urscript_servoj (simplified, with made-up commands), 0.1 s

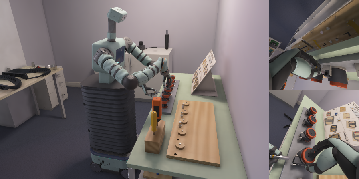R joints 62 45 -48 106 94 -89 31, 483 -78 101, -8 -13 -99, 50 85 -16, 30, tips 12 18 104, 20 60 105, 5 61 105. L joints 57 18 -88 115 15 -97 -19, 401 -77 44, 100 -5 -2, 5 64 77, 2, tips 13 -31 105, 20 -45 106, 5 -47 105. Torso joints 226. Base. Camera 676 -1412 661, -29 87 -40, 96 29 -5
right: servoj([1.0836, 0.7842, -0.8445, 1.8526, 1.6434, -1.5473, 0.5481])
right: rq_move(159)
right: set_thumb([0.012, 0.018, 0.104])
right: set_index([0.020, 0.060, 0.105])
right: set_middle([0.005, 0.061, 0.105])
left: servoj([0.9991, 0.3156, -1.5320, 1.9996, 0.2688, -1.7001, -0.3323])
left: rq_move(248)
left: set_thumb([0.013, -0.031, 0.105])
left: set_index([0.020, -0.045, 0.106])
left: set_middle([0.005, -0.047, 0.105])
set_torso([0.226])
set_base([0.000, 0.000, 0.0000])

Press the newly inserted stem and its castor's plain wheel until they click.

right: servoj([1.0774, 0.7841, -0.8445, 1.8503, 1.6381, -1.5424, 0.5412])
right: rq_move(160)
right: set_index([0.020, 0.061, 0.105])
left: servoj([1.0208, 0.3246, -1.5168, 1.9921, 0.2998, -1.6645, -0.3477])
left: rq_move(255)
left: set_thumb([0.015, -0.041, 0.101])
left: set_index([0.018, -0.037, 0.103])
left: set_middle([0.005, -0.044, 0.103])
set_base([0.000, 0.000, 0.0001])
